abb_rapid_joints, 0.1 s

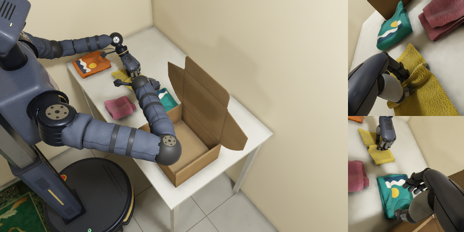R joints 74 47 -91 123 51 -55 40, 453 -71 959, 0 0 -100, 70 71 1, 50, tips 15 14 125, 21 79 126, 4 79 126, -12 80 122, -27 82 109. L joints 28 36 -33 79 77 -72 -68, 515 215 799, 1 -1 -100, -16 99 -1, 10, tips 16 -30 124, 21 -56 126, 4 -54 126, -13 -49 122, -27 -50 110. Torso joints 747. Base. Camera 79 -804 1933, 34 48 -81, 81 -58 0
T_ROB_R: MoveAbsJ [74.2,46.9,-90.8,123.2,51.3,-54.9,39.8], vmax, fine, tool0;
T_ROB_R: g_MoveTo 50.0;
T_ROB_R: Set_thumb [14.8,14.3,124.9];
T_ROB_R: Set_index [21.4,79.2,125.9];
T_ROB_R: Set_middle [3.6,79.3,125.6];
T_ROB_R: Set_ring [-12.3,79.6,121.6];
T_ROB_R: Set_little [-27.2,82.0,108.9];
T_ROB_L: MoveAbsJ [28.0,35.6,-32.5,79.3,77.5,-72.3,-68.0], vmax, fine, tool0;
T_ROB_L: g_MoveTo 9.5;
T_ROB_L: Set_thumb [15.6,-30.2,124.2];
T_ROB_L: Set_index [21.2,-55.7,125.6];
T_ROB_L: Set_middle [4.0,-53.7,125.5];
T_ROB_L: Set_ring [-12.6,-48.9,121.5];
T_ROB_L: Set_little [-27.2,-50.4,109.5];
Set_torso [747.2];
Set_base [0.0,0.0,0.0];

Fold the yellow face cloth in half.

T_ROB_R: MoveAbsJ [74.3,46.8,-90.8,123.0,51.4,-54.9,39.7], vmax, fine, tool0;
T_ROB_R: g_MoveTo 50.5;
T_ROB_R: Set_thumb [14.8,13.8,124.5];
T_ROB_R: Set_index [21.3,78.8,125.7];
T_ROB_R: Set_middle [4.0,79.2,125.6];
T_ROB_R: Set_ring [-12.2,79.7,121.6];
T_ROB_R: Set_little [-27.6,82.0,109.1];
T_ROB_L: MoveAbsJ [27.9,35.5,-32.6,78.7,77.4,-72.3,-68.3], vmax, fine, tool0;
T_ROB_L: g_MoveTo 0.0;
T_ROB_L: Set_thumb [16.0,-42.8,120.9];
T_ROB_L: Set_index [20.9,-49.0,123.3];
T_ROB_L: Set_middle [4.4,-49.9,124.2];
T_ROB_L: Set_ring [-12.7,-48.0,121.6];
T_ROB_L: Set_little [-27.1,-50.4,109.5];
